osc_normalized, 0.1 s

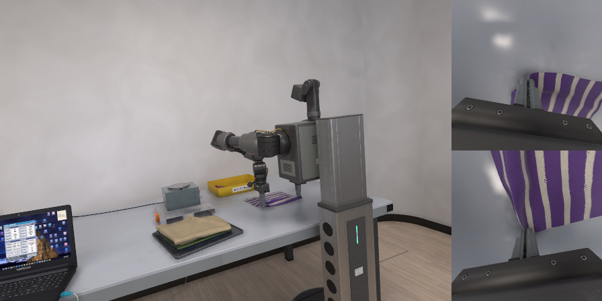R 340 -82 33, 0 0 -100, 100 0 0, 3. L 340 173 32, 1 -1 -100, 100 1 1, 3. Base. Camera -1008 878 545, 93 -35 -12, -36 -93 -11

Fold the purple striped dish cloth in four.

[0.031, 0.001, -0.024, 0.000, 0.000, 0.000, 0.97, 0.030, 0.001, -0.025, 0.000, 0.000, 0.000, 0.89, 0.000, 0.000, 0.000]
